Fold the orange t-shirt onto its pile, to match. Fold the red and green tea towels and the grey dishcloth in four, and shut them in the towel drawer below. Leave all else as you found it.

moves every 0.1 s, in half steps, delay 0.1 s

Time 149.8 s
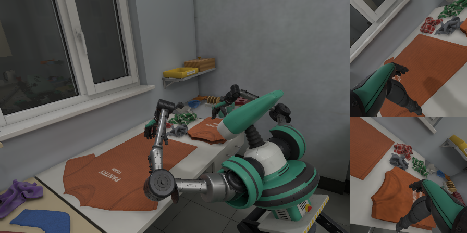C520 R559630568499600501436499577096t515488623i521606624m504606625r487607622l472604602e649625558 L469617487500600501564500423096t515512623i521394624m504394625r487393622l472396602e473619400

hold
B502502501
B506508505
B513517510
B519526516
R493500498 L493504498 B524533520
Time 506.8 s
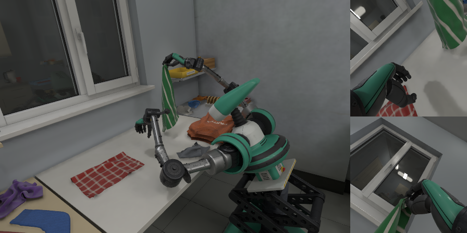C520 R480541602417543536461410517000t515549621i523559626m504550624r487549621l472551609e590597610 L445629536487597520554524419043t515482624i521424625m504424625r487423621l472421609e483634437

hold
hold
hold
hold
hold
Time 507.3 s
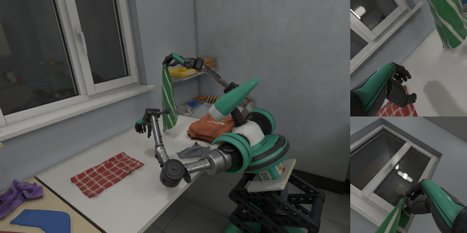C520 R480541602417543536461410517000t515549621i523559626m504550624r487549621l472551609e590597610 L445629536487597520554524419043t515482624i521424625m504424625r487423621l472421609e483634437

hold
hold
B500502500
B498511500
B495523500
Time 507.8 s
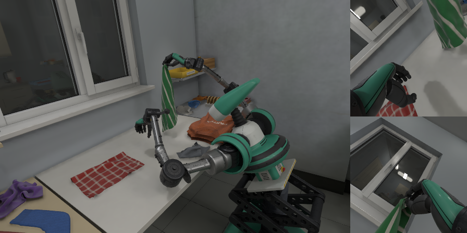C520 R480541602417543536461410518000t515549621i523559626m504550624r487549621l472551609e589597608 L445629535487597520554524419043t515482624i521424625m504424625r487423621l472421609e482634436

B492536500
B490545500
B489551500
B488553500
B489551500
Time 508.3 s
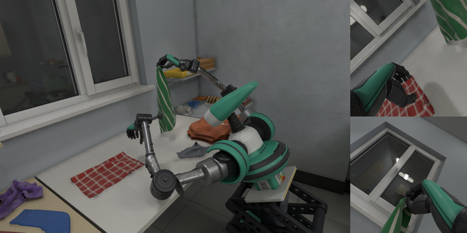C520 R469541580417543536461410517000t515549621i523559626m504550624r487549621l472551609e579597587 L434629513487597520554524419043t515482624i521424625m504424625r487423621l472421609e472634415

B490545499
B492536500
B495525500
hold
hold
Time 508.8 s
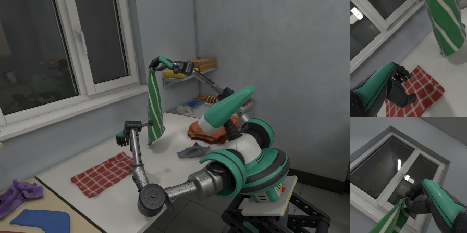C520 R461540564417543537461410517000t515549621i523559626m504550624r487549621l472551609e572597572 L426629498487597521554524419043t515482624i521424625m504424625r487423621l472421609e464634400

hold
hold
hold
hold
hold
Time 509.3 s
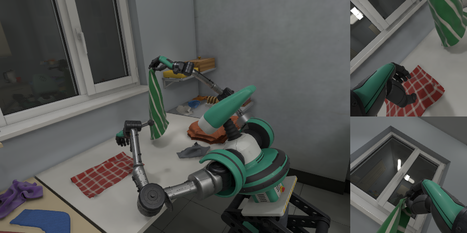C520 R462541565417543536461410517000t515549621i523559626m504550624r487549621l472551609e572597573 L427629498487597520554524419043t515482624i521424625m504424625r487423621l472421609e464634400

hold
hold
hold
hold
hold
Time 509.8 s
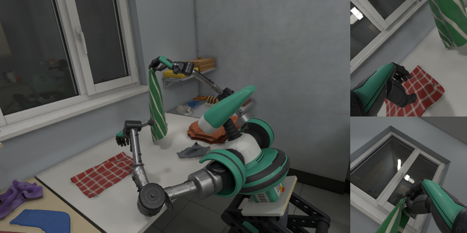C520 R462541565417543536461410517000t515549621i523559626m504550624r487549621l472551609e572597573 L427629499487597520554524419043t515482624i521424625m504424625r487423621l472421609e464634401

hold
hold
hold
hold
hold
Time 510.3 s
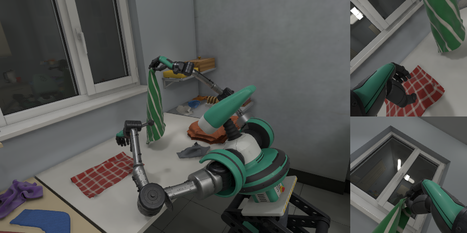C520 R462541565417543536461410517000t515549621i523559626m504550624r487549621l472551609e572597573 L427629499487597520554524419043t515482624i521424625m504424625r487423621l472421609e464634401

hold
hold
hold
hold
hold
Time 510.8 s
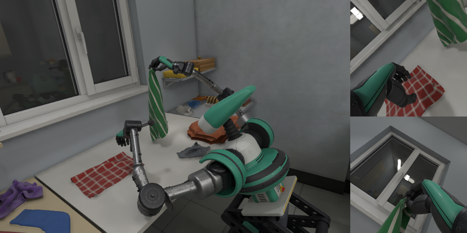C520 R462541565417543536461410517000t515549621i523559626m504550624r487549621l472551609e572597573 L427629499487597520554524419043t515482624i521424625m504424625r487423621l472421609e464634401

hold
hold
hold
hold
hold
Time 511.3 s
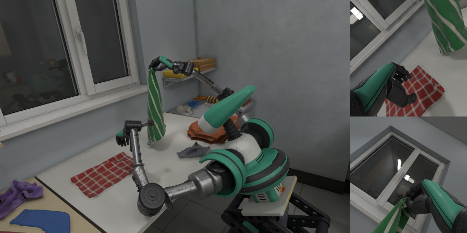C520 R462541565417543536461410517000t515549621i523559626m504550624r487549621l472551609e572597573 L427629499487597520554524419043t515482624i521424625m504424625r487423621l472421609e464634401

hold
hold
hold
hold
hold
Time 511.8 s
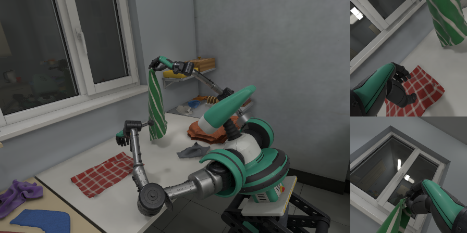C520 R462541565417543536461410517000t515549621i523559626m504550624r487549621l472551609e572597573 L427629499487597520554524419043t515482624i521424625m504424625r487423621l472421609e464634401

hold
hold
hold
hold
hold
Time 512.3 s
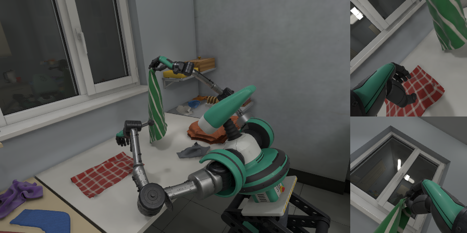C520 R462541565417543536461410517000t515549621i523559626m504550624r487549621l472551609e572597573 L427629499487597520554524419043t515482624i521424625m504424625r487423621l472421609e464634401

hold
hold
hold
hold
hold
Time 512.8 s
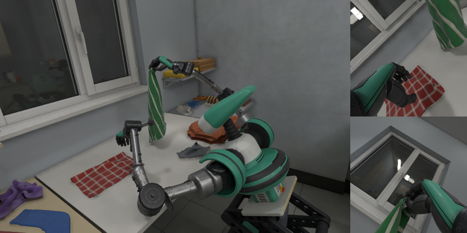C520 R462541565417543536461410517000t515549621i523559626m504550624r487549621l472551609e572597573 L427629499487597520554524419043t515482624i521424625m504424625r487423621l472421609e464634401

hold
hold
hold
hold
hold
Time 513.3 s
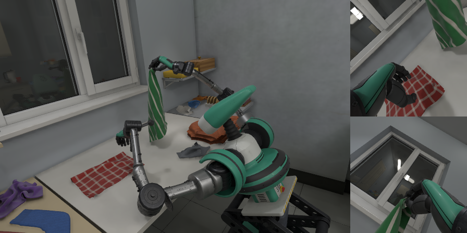C520 R462541565417543536461410517000t515549621i523559626m504550624r487549621l472551609e572597573 L427629499487597520554524419043t515482624i521424625m504424625r487423621l472421609e464634401

hold
hold
hold
hold
hold
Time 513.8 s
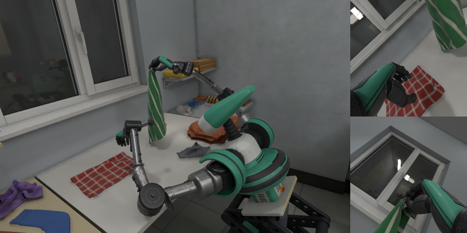C520 R462541565417543536461410517000t515549621i523559626m504550624r487549621l472551609e572597573 L427629499487597520554524419043t515482624i521424625m504424625r487423621l472421609e464634401

hold
hold
hold
hold
hold
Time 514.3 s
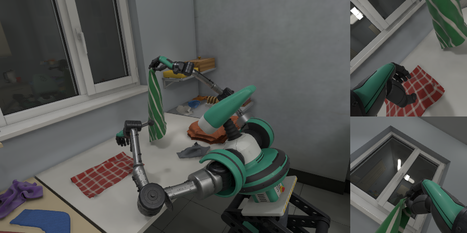C520 R462541565417543536461410517000t515549621i523559626m504550624r487549621l472551609e572597573 L427629499487597520554524419043t515482624i521424625m504424625r487423621l472421609e464634401

hold
hold
hold
hold
hold
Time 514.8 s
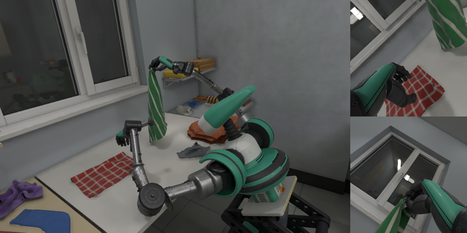C520 R462541565417543536461410517000t515549621i523559626m504550624r487549621l472551609e572597573 L427629499487597520554524419043t515482624i521424625m504424625r487423621l472421609e464634401

hold
hold
hold
hold
hold
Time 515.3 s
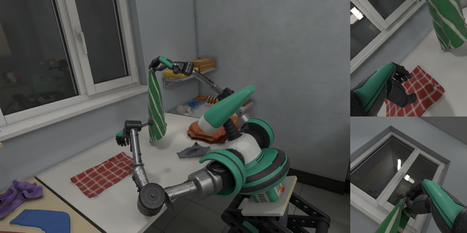C520 R462541565417543536461410517000t515549621i523559626m504550624r487549621l472551609e572597573 L427629499487597520554524419043t515482624i521424625m504424625r487423621l472421609e464634401

hold
hold
hold
hold
hold
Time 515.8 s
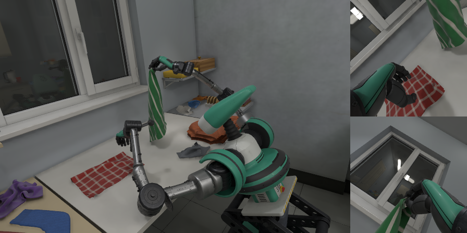C520 R462541565417543536461410517000t515549621i523559626m504550624r487549621l472551609e572597573 L427629499487597520554524419043t515482624i521424625m504424625r487423621l472421609e464634401

hold
hold
hold
hold
hold
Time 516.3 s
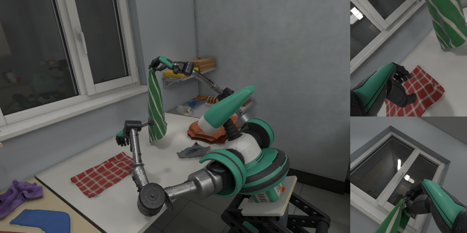C520 R462541565417543536461410517000t515549621i523559626m504550624r487549621l472551609e572597573 L427629499487597520554524419043t515482624i521424625m504424625r487423621l472421609e464634401

hold
hold
hold
hold
hold
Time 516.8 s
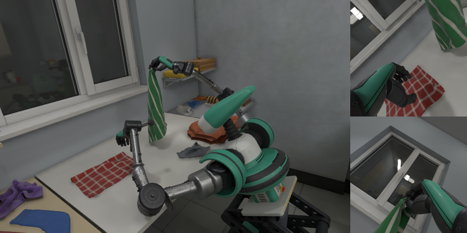C520 R462541565417543536461410517000t515549621i523559626m504550624r487549621l472551609e572597573 L427629499487597520554524419043t515482624i521424625m504424625r487423621l472421609e464634401

hold
hold
hold
hold
hold
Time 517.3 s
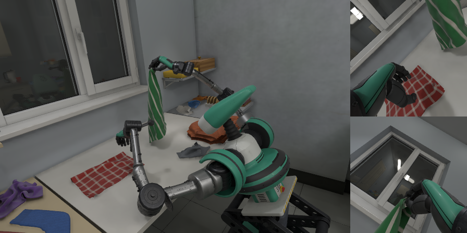C520 R462541565417543536461410517000t515549621i523559626m504550624r487549621l472551609e572597573 L427629499487597520554524419043t515482624i521424625m504424625r487423621l472421609e464634401

hold
hold
hold
hold
hold
hold
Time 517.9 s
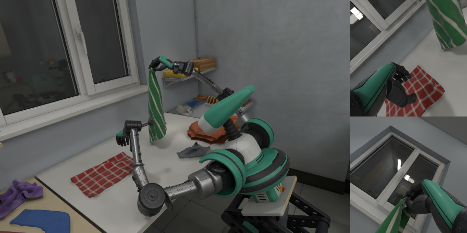C520 R462541565417543536461410517000t515549621i523559626m504550624r487549621l472551609e572597573 L427629499487597520554524419043t515482624i521424625m504424625r487423621l472421609e464634401

hold
hold
hold
hold
hold
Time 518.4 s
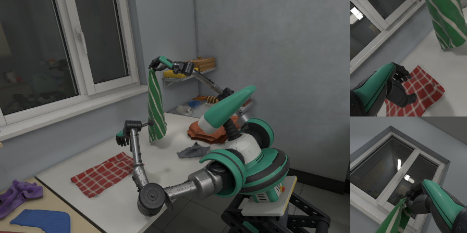C520 R462541565417543536461410517000t515549621i523559626m504550624r487549621l472551609e572597573 L427629499487597520554524419043t515482624i521424625m504424625r487423621l472421609e464634401

hold
hold
hold
hold
hold
hold
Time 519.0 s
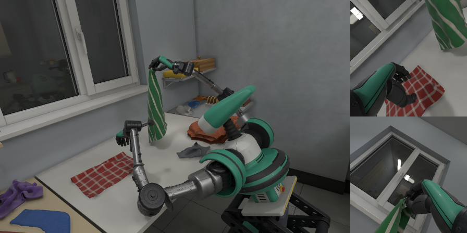C520 R462541565417543536461410517000t515549621i523559626m504550624r487549621l472551609e572597573 L427629499487597520554524419043t515482624i521424625m504424625r487423621l472421609e464634401

hold
hold
hold
hold
hold
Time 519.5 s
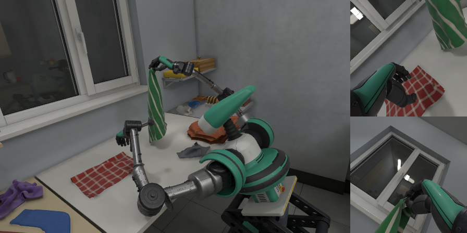C520 R462541565417543536461410517000t515549621i523559626m504550624r487549621l472551609e572597573 L427629499487597520554524419043t515482624i521424625m504424625r487423621l472421609e464634401

hold
hold
hold
hold
hold
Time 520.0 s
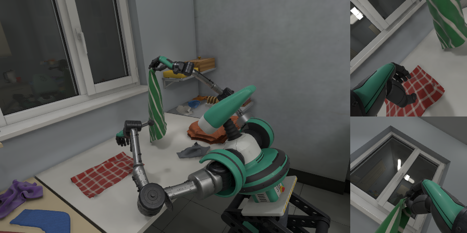C520 R462541565417543536461410517000t515549621i523559626m504550624r487549621l472551609e572597573 L427629499487597520554524419043t515482624i521424625m504424625r487423621l472421609e464634401

hold
hold
hold
hold
hold
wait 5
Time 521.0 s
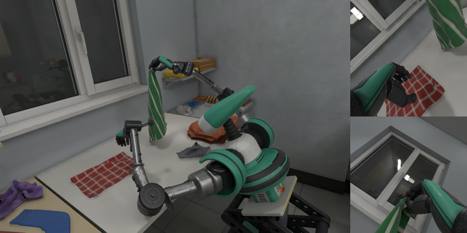C520 R462541565417543536461410517000t515549621i523559626m504550624r487549621l472551609e572597573 L427629499487597520554524419043t515482624i521424625m504424625r487423621l472421609e464634401

hold
hold
hold
hold
L504494500503502503500
L510488503506504504500l500501500
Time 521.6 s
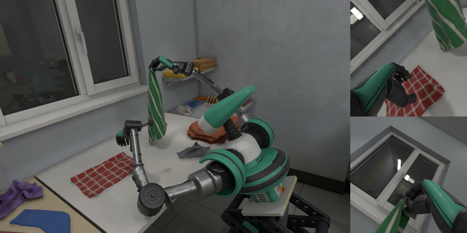C520 R462541565417543536461410517000t515549621i523559626m504550624r487549621l472551609e572597573 L427629499486597521553525419043t515482624i521424625m504424625r487423621l472421609e464634400

L515482505511506506500
L518478508517506511500t500499500r500501500
L524474508520508512500m500501500
L530472510522510513500t501500500m501500500l500501500
L533472513524510512500t501496500i500502500m500501500
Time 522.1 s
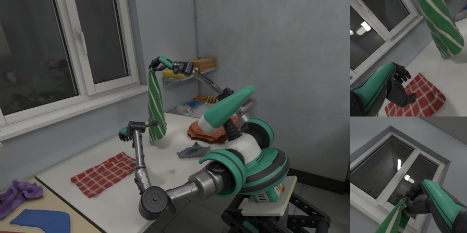C520 R462541565417543536461410517000t515549621i523559626m504550624r487549621l472551609e572597573 L432623502480591536545541421042t515482624i521424625m504424625r487424621l472422609e467635395

L534474515524510512500t500499500m500501500r500501500
L534476515524512512500t500497500i500501500
L534480517524512512500t500501500
L537480518526510511500
L539482519526510511500t500501500i500499500r500501500l500501500
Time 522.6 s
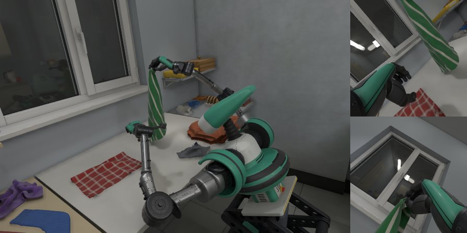C520 R462541565417543536461410517000t515549621i523559626m504550624r487549621l472551609e572597573 L441616507474579556532562428040t515480624i521426625m504425625r487425621l472423609e471636389

L542482520526510511500i500501500m500501500
L545484521525510510500i500499500m500500501
L548486524527510509500t500496500i500502500m500501500
L546488525527510509500t500499500i500501500
L545490523524510508500
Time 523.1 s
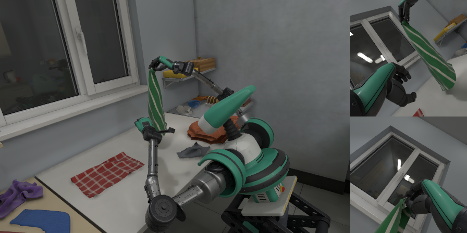C520 R462541565417543536461410517000t515549621i523559626m504550624r487549621l472551609e572597573 L452612513473561575520579443037t515478624i521427625m504426625r487426621l472424609e474637386

L540492521520508507500
L532496516515506505500
L524496512511504502500
L513496506507502502500
hold
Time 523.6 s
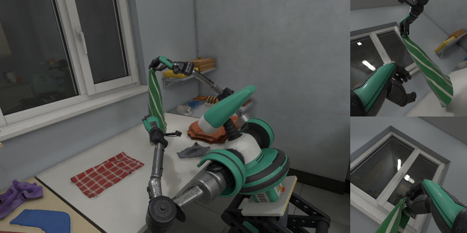C520 R462541565417543536461410517000t515549621i523559626m504550624r487549621l472551609e572597573 L459610517475550583515587452038t515479624i521427625m504426625r487426621l472424609e473638386

hold
R502498499496500501500
R503496501491502504500
R503494501484502508500
R504490500480504510500
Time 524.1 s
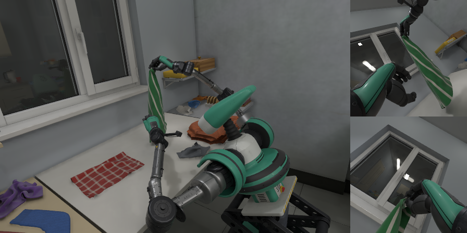C520 R462540565416543534463410523000t515549621i523559626m504550624r487549621l472551609e571597572 L459610517475550583514587452038t515479624i521427625m504426625r487426621l472424609e473638386

R505490502475504512500
R505488502473504513500
R506490504471504513500
R507490502471506513500
R505492502471506513500
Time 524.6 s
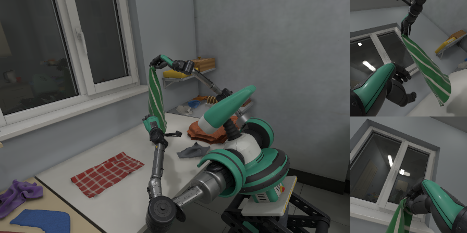C520 R463538566413541527474415546000t515549621i523559626m504550624r487549621l472551609e569597571 L459610517475550583514587452038t515479624i521427625m504426625r487426621l472424609e473638386

R505492502472504515500e496496495
R506494504472504515500
R506494504472506515500
R505494502472506515500
R505496502472504515500 L500500500
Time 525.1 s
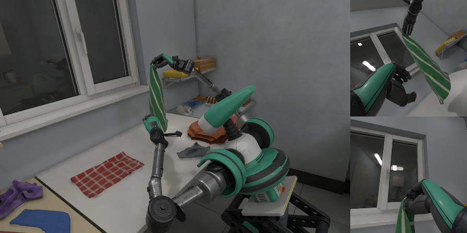C520 R464536566409535521487427567000t515549621i523559626m504550624r487549621l472551609e567597570 L459610517475550583514587452038t515479624i521427625m504426625r487426621l472424609e473638386

R506496504472504517500
R506498504472506517500
R505498502472506517500
R504500500472504517500e493496494
R504500500472504517500
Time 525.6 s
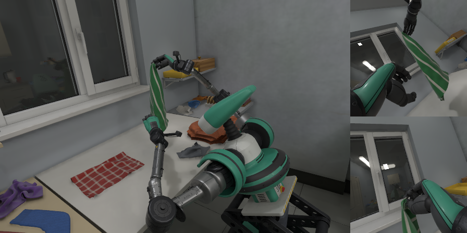C520 R465536567405526516500446584000t515549621i523559626m504550624r487549621l472551609e564598569 L459610517475550583514587452038t515479624i521427625m504426625r487426621l472424609e473638386

R505500502472506517500
R505500502472506517500
R504502500472506517500
R504502500473504519500
R504502500473504519500
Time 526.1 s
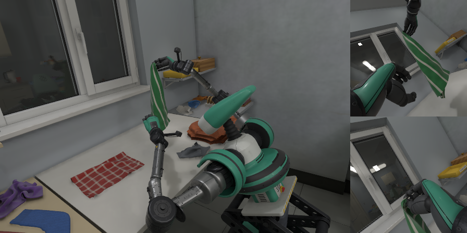C520 R466536568402514515510469595000t515549621i523559626m504550624r487549621l472551609e562598568 L459610517475550583514587452038t515479624i521427625m504426625r487426621l472424609e473638386

R505500502473504519500
R507500502473506519500e493500494
R506502500476506520500
R506500500476506520500
R504502500473506519500
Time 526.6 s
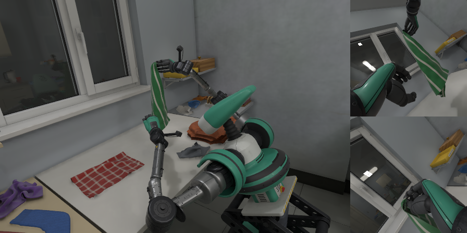C520 R467536568402501518518494598000t515549621i523558626m504550624r487549621l472551609e559599566 L459610517475550583514587452038t515479624i521427625m504426625r487426621l472424609e473638386

R504502500473504519500
R502500499476504520500
R502500499476506520500
R501500497473506519500e488496485
R501502497473506519500
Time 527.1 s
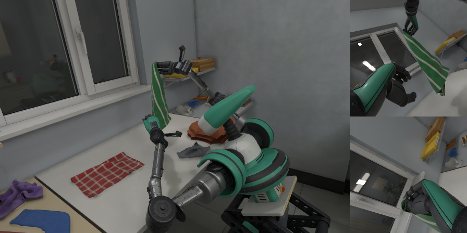C520 R468536568403489523521521596000t515549621i523558626m504550624r487549621l472551609e555600564 L459610517475550583514587452038t515479624i521427625m504426625r487426621l472424609e473638386

R501500497476506522500
R499502498476506522500
R498502501476506522500
R499500498476506522500
R501500497476506522500e491498487
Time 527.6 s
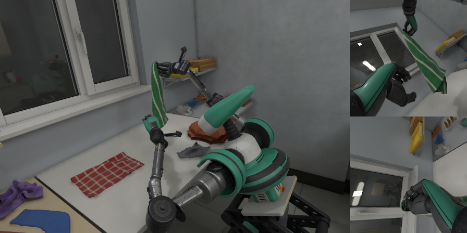C520 R468536569408477532519545587000t515549621i523558626m504550624r487549621l472551609e552601560 L459610517475550583514587452038t515479624i521427625m504426625r487426621l472424609e473638386

R500500496476506522500
R500498496477506524500e472512477
R499498496477506524500e452530465
R499500496477506524500e444540455
R499500498477506524500e448538449
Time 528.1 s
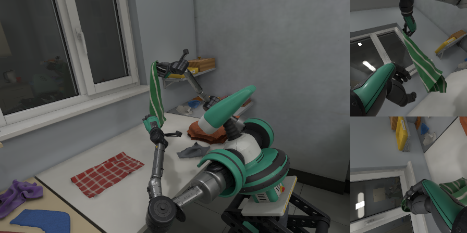C520 R468536568416467542511566575000t515549621i523558626m504550624r487549621l472551609e543605553 L459610517475550583514587452038t515479624i521427625m504426625r487426621l472424609e473638386

R499500498481506522500e453534445
R500500500484506519500e459526443
R500500500487506516500e471516451
R501498497492504512500e483512468
R500502500496502506500
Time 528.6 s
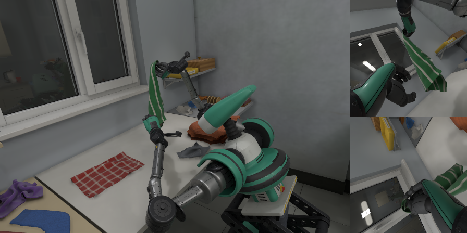C520 R468536568423461550503577564000t515549621i523558626m504550624r487549621l472551609e535611541 L459610517475550583514587452038t515479624i521427625m504426625r487426621l472424609e473638386

R500500500
hold
hold
hold
hold
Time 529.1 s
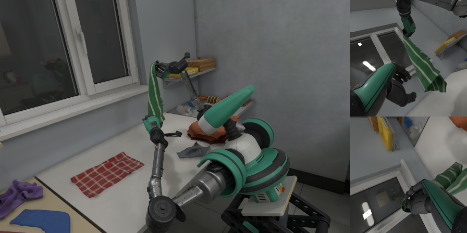C520 R468536568423461551503577564000t515549621i523558626m504550624r487549621l472551609e534611540 L459610517475550583514587452038t515479624i521427625m504426625r487426621l472424609e473638386

hold
hold
hold
hold
hold
